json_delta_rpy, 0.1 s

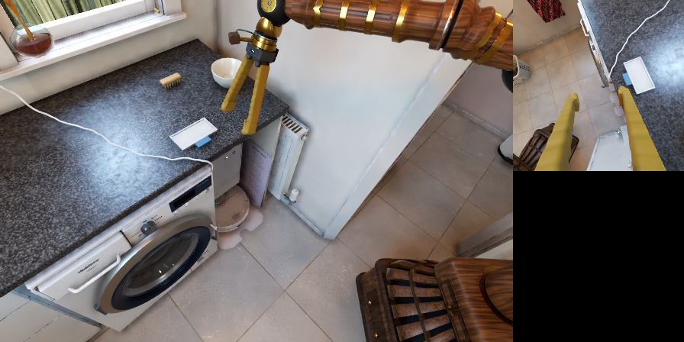R 1015 -388 1095, 24 28 -93, 54 -83 -11, 106. Camera 1001 256 1712, -6 -59 -81, -100 -2 9

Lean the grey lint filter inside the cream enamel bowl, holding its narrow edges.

{"arm": {"position": {"x": 19.3, "y": -17.5, "z": -12.0}, "rotation": {"roll": -0.1, "pitch": -2.7, "yaw": 2.5}}}
